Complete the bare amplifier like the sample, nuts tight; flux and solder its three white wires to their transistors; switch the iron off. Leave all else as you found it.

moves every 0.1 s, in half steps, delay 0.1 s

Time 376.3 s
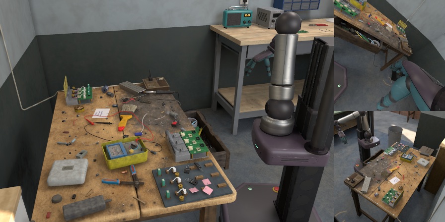C528 R621640628500600500400500506096t515488623i521606624m504606625r487607622l472604602e620560553

hold
Rt507504501i500503499m500501500
Rt537527501i501509496m500509499r500504499
Rt557557487i503525486m500522495r499513495l497504497
Rt549581466i505530479m500538483r497528485l494509493
Rt509586453i504527478m500535479r496530480l490516486
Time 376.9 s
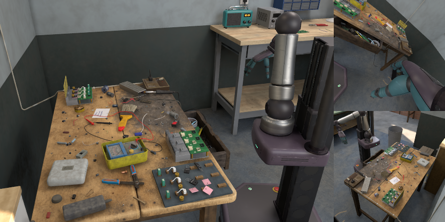C528 R621640628500600500400500506088t553514623i522616620m504617624r487612620l471605602e620560553

Rt485559464l491516485
Rt480530483i501505495m501508492r498509492l495507492
Rt489509496i499500500m501500499l498502497
Rt496494506i493477517m500474518r500489509l499499501
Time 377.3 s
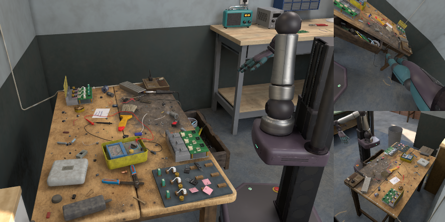C528 R621640628500600500400500506031t563599577i526639602m504652603r483642600l462619590e620560553

Rt492479512i490443526m499427519r502449521l502477512
Rt482465511i494423518m501402484r505410499l510438506
Rt471457500i498440505m502426454r506416459l515426476
Rt473464495m503468458r506454450l511451456
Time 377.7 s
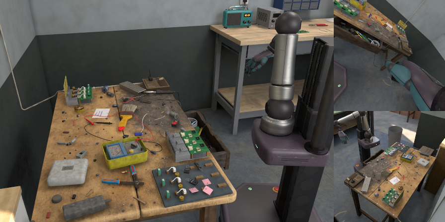C528 R621640628500600500400500506000t550582588i516584629m503576620r484586620l466588605e620560553

Rt481477495m501494482r502489469
Rt491492495i500496499m500498493l503499486
Rt496497496r500500495l501500496
R493498502i501495499m500500497
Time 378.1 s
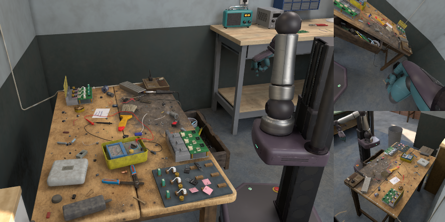C528 R621640628500600500400500506000t523546583i516552626m506544577r490540570l477539561e620560553

R484496507500502500500t499498499
R464494517500504500500
R443490527500508500500
R415486541500510500500
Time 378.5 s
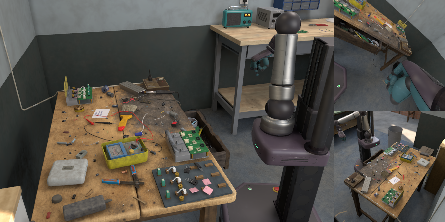C528 R620640629500600500400500507000t521544580i517548625m506544574r490540566l478539560e620560553

R388482554500514500500
R369478564500516500500
R354478573500518500500
R343480576502518501500
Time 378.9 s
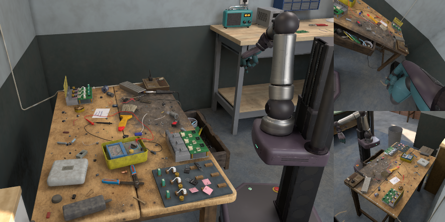C528 R602637638500600499401500514000t521544580i517548624m506544574r490540566l478539560e617560556

R335484580502520501500
R331488582502520501500
R326492583502522501500
R326498583502522501500
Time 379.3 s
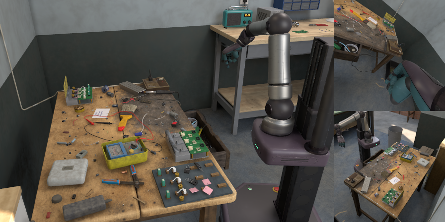C528 R577635651500600499403501524000t521544580i517548624m506544574r490540566l478539560e610563564

R325506585502522501500
R328514585503522500500
R328520585503522500500
R329526583503520500500
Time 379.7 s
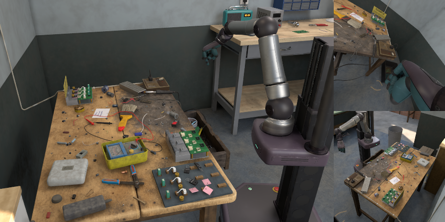C528 R550636664500600499406501535000t521544580i517548624m506544574r490540566l478539560e599570576

R329532583502520501500
R333538581502520501500
R339542581502520501500
R359540569502518501500
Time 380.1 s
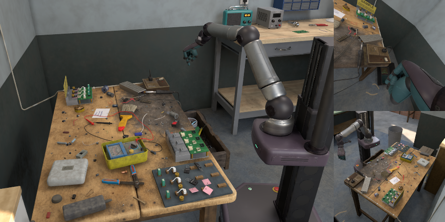C528 R524641677500600499411501545000t521544580i517548624m506544574r490540566l478539560e584586589

R390534556503514500500
R415526541503512500500
R433522532504510501500
R446520523503508503500
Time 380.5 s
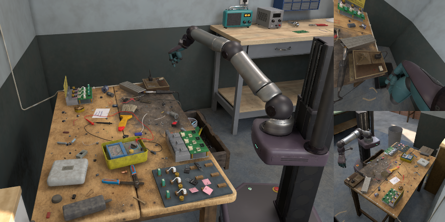C528 R507645685501600499414501551000t521544580i517548624m506544574r490540566l478539560e576601597

R466514513
hold
hold
R501498498
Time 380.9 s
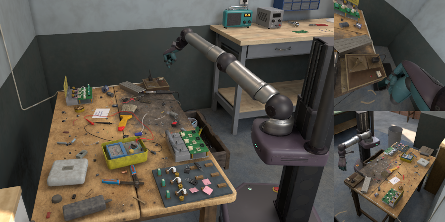C528 R500648688500600501416500554000t521544580i517548624m506544574r490540566l478539560e572617604

hold
hold
hold
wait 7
R507498498 B501500501
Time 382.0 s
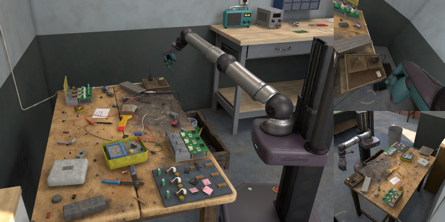C528 R500648688500600501416499554000t521544580i517548624m506544574r490540566l478539560e572618604

R514498502500502500500 B502499504
R525498505 B503497507
R533498510500504500500 B504496509
R544498514500506500500 B505495511
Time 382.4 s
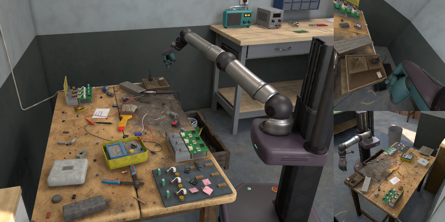C528 R499648688500600500416500554000t521544580i517548624m506544574r490540566l478539560e572615603

R554498517500508500500 B506495514
R562498516500508500500 B507494517
R573498520500510500500 B508493519
R578496522500510500500 B509492520
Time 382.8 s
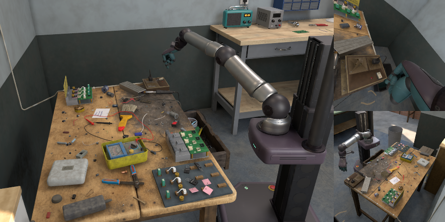C528 R498648688500600500416500554000t521544580i517548624m506544574r490540566l478539560e569605600

R586498526500512500500 B510492521
R592496528500512500500 B511492523
R594498528500512500500 B511492524
R597498531500512500500 B511491525
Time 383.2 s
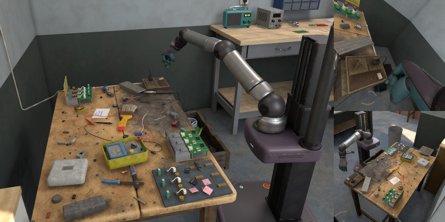C528 R498648687500600500416500553000t521544580i517548624m506544574r490540566l478539560e567599599

R599498532501514498500 B511491525
R602498532501514498500 B511490525
R600498530501514498500e534468494 B511491524
R600496530500512500500e535470496 B511491524
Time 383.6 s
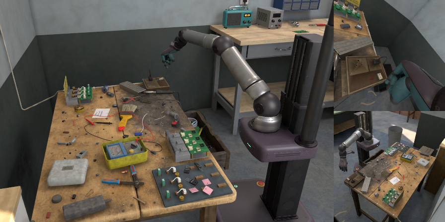C528 R498648688500600501416500554000t521544580i517548624m506544574r490540566l478539560e564592597

R596498529500512500500 B510492523
R592496528500512500500 B510492522
R586498529500512500500 B509492521
R580498526500510500500 B509492519
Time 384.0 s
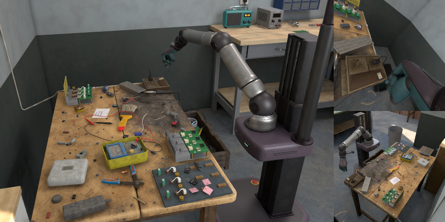C528 R498648688500600500416500554000t521544580i517548624m506544574r490540566l478539560e562588596

R571498524500510500500 B508493517
R564498520500508500500 B507495515
R555498515500508500500 B505496513
R545498512 B504496510
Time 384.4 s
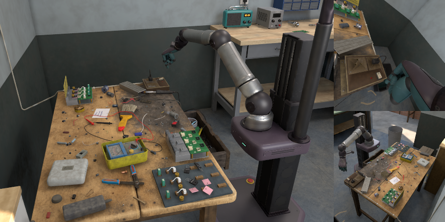C528 R499648688500600500416500554000t521544580i517548624m506544574r490540566l478539560e561585596

R536498510500504500500 B503497507
R523500507 B502498505
R516498503500502500500
hold
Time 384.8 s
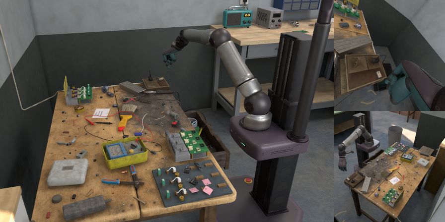C528 R500648688500600500416500554000t521544580i517548624m506544574r490540566l478539560e561584596

hold
hold
hold
R496498505
R491500511500502500500
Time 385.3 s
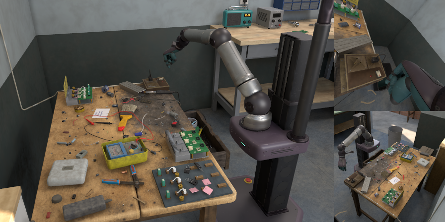C528 R500648689500600500416500554000t521544580i517548624m506544574r490540566l478539560e561584596

R481504523500504500500
R473510529
R469516534500504500500
R469524534500504500500
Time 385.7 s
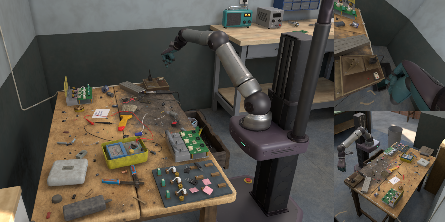C528 R497649692500600500417500556000t521544580i517548624m506544574r490540566l478539560e559587599

R478528526500504500500
R486528517
R494522508
R497516503
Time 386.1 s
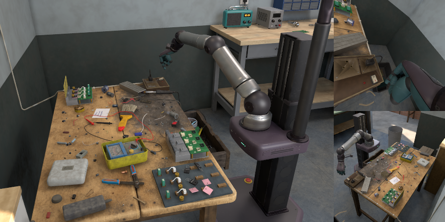C528 R494654696500600500418500557000t521544580i517548624m506544574r490540566l478539560e556594603

hold
hold
hold
hold
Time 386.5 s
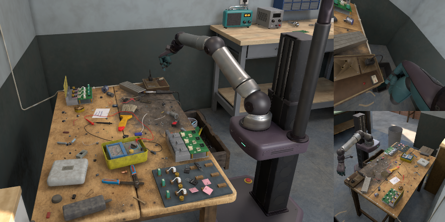C528 R493655696500600500418500557000t521544580i517548624m506544574r490540566l478539560e556595604

hold
hold
R503496497
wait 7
R498504493
R495514488
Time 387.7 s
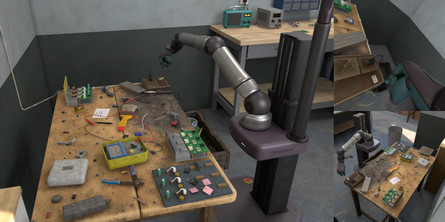C528 R493655696500600500418500557000t521544580i517548624m506544574r490540566l478539560e556595604

R488528480
R487540476
R488544477
R491544482
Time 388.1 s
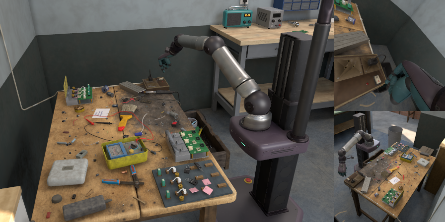C528 R492659694500600500418500557000t521544580i517548624m506544574r490540566l478539560e555594602

R495536490
R500530494
R501522498
R501518498
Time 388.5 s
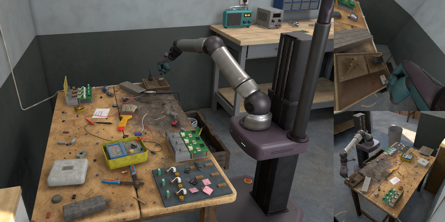C528 R491666692500600500418500557000t521544580i517548624m506544574r490540566l478539560e554595602

R503518497i500499500
R503522497
R503524497i499501500
R501520498i499503501
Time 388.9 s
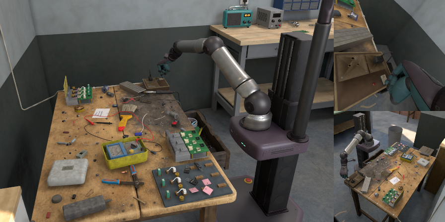C528 R491667692500600501418499558000t521544580i518545623m506544574r490540566l478539560e554595602

Ri499502501
R503518497498500499500
Ri499505502
Ri499507502
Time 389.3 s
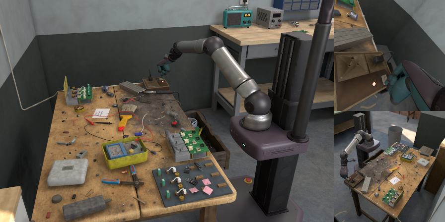C528 R490667693499600501418499558000t521544580i518544623m506544574r490540566l478539560e554595602

hold
Ri499506502
hold
R503512497i499507502
R503504497
R503490497i498508502
R503472497i498508503
